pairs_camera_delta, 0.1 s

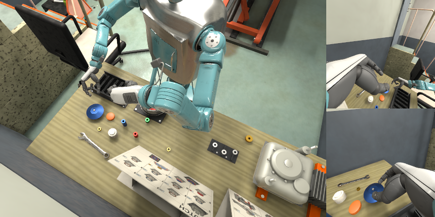R -371 -84 1013, 30 93 22, -93 34 -16, 16, tips 15 25 124, 16 69 125, 6 43 74. L -139 -77 623, -29 -38 88, 93 -34 16, 17, tips 15 -24 124, 15 -69 125, 6 -44 75. Base. Camera 977, -1 -44 -90

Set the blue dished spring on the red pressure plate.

R: position x=+1 y=+0 z=-1 rotation rx=+0.0 ry=-0.1 rz=+0.1 grip=+1 thumb thumb_x=+0 thumb_y=+0 thumb_z=+0 index index_x=+0 index_y=+0 index_z=+0 middle middle_x=+0 middle_y=+0 middle_z=+0 | L: position x=+2 y=+1 z=+0 rotation rx=+0.1 ry=-0.2 rz=-0.1 grip=-1 thumb thumb_x=+0 thumb_y=+0 thumb_z=+0 index index_x=+0 index_y=+0 index_z=+0 middle middle_x=+0 middle_y=+1 middle_z=+0 | base forward=+17 left=-30 turn_left=-0.8
